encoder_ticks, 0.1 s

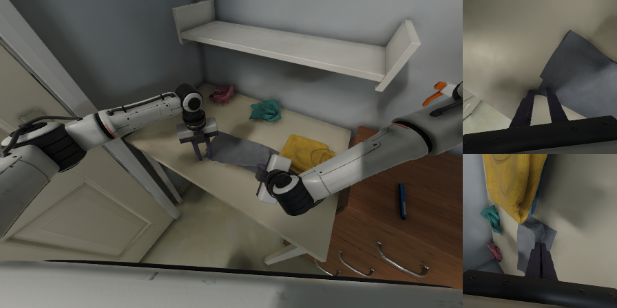R joints 97 23 -131 128 -157 74 53, 462 -86 838, 71 9 -70, -69 27 -67, 2. L joints 71 27 -79 81 74 -88 72, 522 131 815, 1 -3 -100, 33 -94 3, 30. Torso joints 346. Base. Head 3 52. Camera 145 4 1309, 62 3 -78, 5 -100 0
3150,2308,554,3503,256,2893,2654,2,2857,2356,1150,2969,2887,1051,2862,30,346,0,0,2048,2082,2634

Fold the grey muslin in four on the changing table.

3150,2308,553,3503,256,2894,2654,2,2855,2355,1149,2967,2886,1053,2861,25,346,0,0,2048,2083,2633
